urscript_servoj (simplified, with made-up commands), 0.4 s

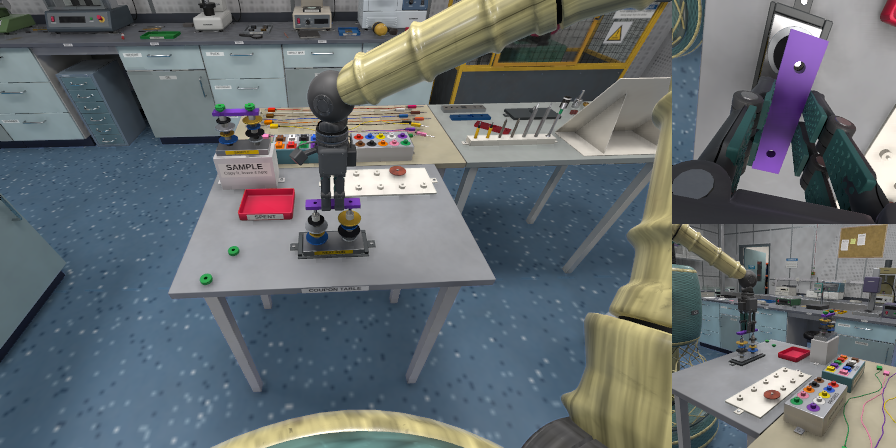R joints 140 33 37 115 -57 -60 -24, 663 -171 160, 1 0 -100, 97 -24 1, 26. Torso joints 521. Camera 130 -24 595, 70 -20 -68, -28 -96 0
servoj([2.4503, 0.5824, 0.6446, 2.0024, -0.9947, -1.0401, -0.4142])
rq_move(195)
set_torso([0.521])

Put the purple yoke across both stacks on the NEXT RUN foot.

servoj([2.4427, 0.5792, 0.6379, 2.0059, -1.0025, -1.0266, -0.4088])
rq_move(215)
